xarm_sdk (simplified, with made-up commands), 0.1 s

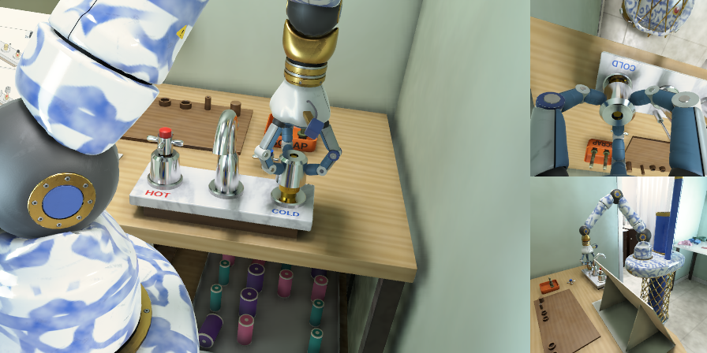R 444 -193 951, 0 0 -100, 26 96 0, 40, tips 0 -29 132, 24 13 132, -24 13 132. Base. Camera -282 -191 1372, 85 4 -52, 11 -99 10
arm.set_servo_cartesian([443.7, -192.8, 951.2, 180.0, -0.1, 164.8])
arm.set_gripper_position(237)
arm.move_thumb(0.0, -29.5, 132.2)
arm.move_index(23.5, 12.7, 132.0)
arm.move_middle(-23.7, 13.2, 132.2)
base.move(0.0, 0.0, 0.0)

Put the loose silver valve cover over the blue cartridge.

arm.set_servo_cartesian([443.7, -192.9, 945.3, 180.0, -0.1, 164.7])
arm.set_gripper_position(149)
arm.move_thumb(0.0, -22.6, 128.7)
arm.move_index(12.6, 7.6, 127.0)
arm.move_middle(-13.7, 8.2, 127.2)
base.move(0.1, 0.1, 0.0)
